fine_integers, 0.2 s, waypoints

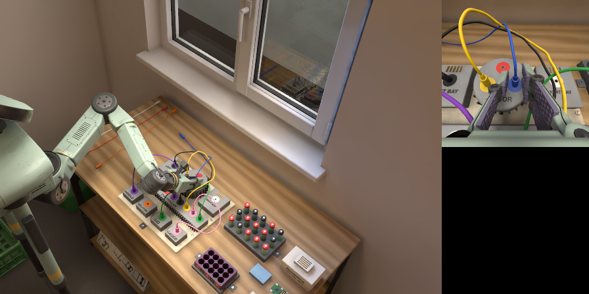R 697 -222 876, 79 0 -61, 1 -100 0, 23. Base. Camera -35 -1012 2170, 52 47 -71, 70 -71 4
69689,-22194,87592,28220,111,13799,2263,0,0,0

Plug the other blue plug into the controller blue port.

67630,-22093,90292,28186,-12,13782,2764,-1,-3,0
